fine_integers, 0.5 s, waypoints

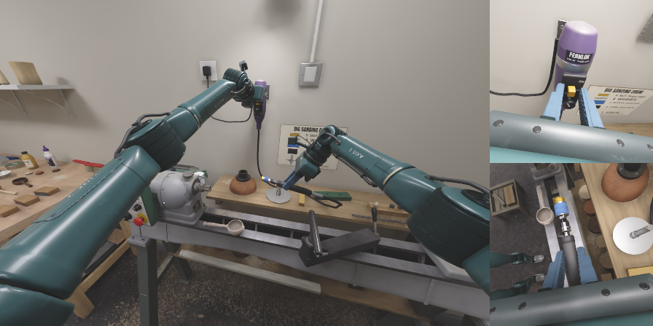R 626 40 194, -2 52 -85, 100 2 -1, 20. L 812 205 447, 94 -8 -34, -10 -100 -2, 25. Base. Head 18 26. Camera 117 29 511, 86 28 -43, 31 -95 0
62564,3964,19412,-18895,-19205,-5239,2042,81210,20522,44730,25415,-1403,17765,2459,0,0,0,3173,4478

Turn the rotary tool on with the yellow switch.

62565,3972,19468,-18886,-19214,-5244,0,81262,20577,44752,25419,-1388,17770,0,17,-10,-2,3166,4472
